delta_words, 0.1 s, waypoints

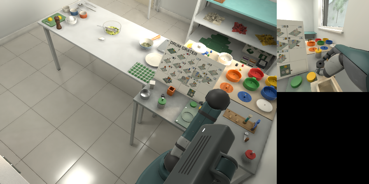R 575 1135 818, -5 75 66, 96 -16 25, 14, tips 15 27 124, 16 67 125, 6 44 63. Base. Camera 2150, 6 78 63, 100 -7 0

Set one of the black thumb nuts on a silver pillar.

R down 3 tipaway 0 close 14t501507499i501493499m500500500 B499500500
